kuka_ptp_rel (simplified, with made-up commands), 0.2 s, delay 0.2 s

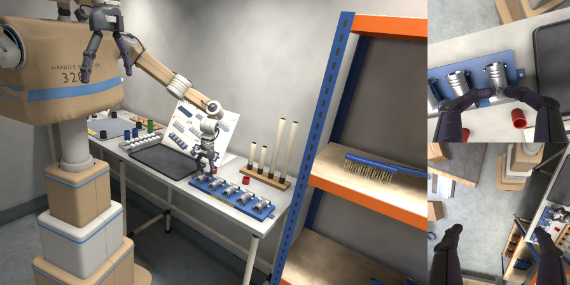R joints 149 12 -121 86 -84 58 61, 364 -188 541, 0 0 -100, 0 100 0, 126, tips 0 -74 146, 0 74 147. L joints 54 19 -54 37 -73 -36 66, 449 296 50, 0 0 -100, -91 42 0, 16, tips 0 17 130, 0 -16 130. Torso joints 697. Base. Camera 846 -717 670, -31 87 -39, 92 38 10

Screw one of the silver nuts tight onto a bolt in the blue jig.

R: PTP_REL {A1 0.03, A2 -0.05, A3 -0.05, A4 -0.07, A5 -0.03, A6 0.06, A7 -0.08}
L: PTP_REL {A1 -0.69, A2 -0.19, A3 2.01, A4 -0.28, A5 0.45, A6 -1.34, A7 20.51}
L: GRIP(16.3)
